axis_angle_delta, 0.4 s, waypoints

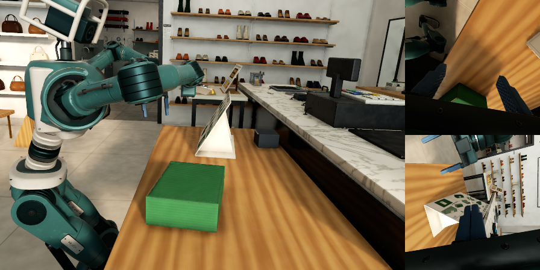R 433 -82 356, 24 93 -28, 8 27 96, 0. L 370 110 211, 6 -26 -96, 100 0 6, 85. Base. Camera 44 -1181 484, 38 89 -26, 92 -38 5

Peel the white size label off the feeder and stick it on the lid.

right position: -0.1 0.0 0.0; rotation: 0.47 -0.88 0.01 0.1; gripper: 0.0
left position: 0.0 0.0 0.0; rotation: 0.60 -0.77 0.21 0.1
base: -2.9 -3.3 -9.4
